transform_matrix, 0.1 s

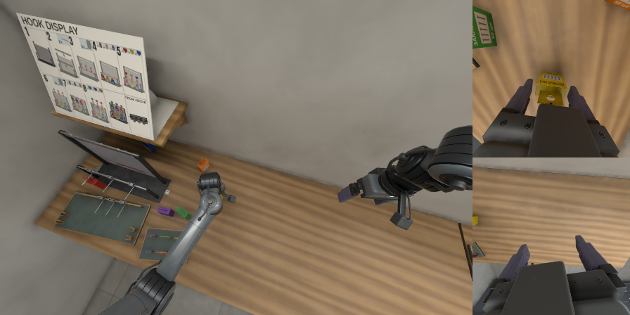R 391 -348 366, 0 0 -100, 0 -100 0, 94. L 444 113 64, 0 0 -100, 83 -56 0, 72. Head 4 62. Camera 224 4 886, 47 3 -88, 7 -100 0
right matrix: 1.000 -0.001 0.000 0.391 -0.001 -1.000 -0.001 -0.348 0.000 0.001 -1.000 0.366; gripper: 0.094
left matrix: 0.564 0.826 0.000 0.444 0.826 -0.564 -0.004 0.113 -0.004 0.003 -1.000 0.064; gripper: 0.072
head: 0.068 1.081

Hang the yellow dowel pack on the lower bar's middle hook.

right matrix: 1.000 -0.002 0.000 0.391 -0.002 -1.000 0.000 -0.348 0.000 0.000 -1.000 0.366
left matrix: 0.564 0.826 0.003 0.444 0.826 -0.564 -0.004 0.113 -0.001 0.004 -1.000 0.056
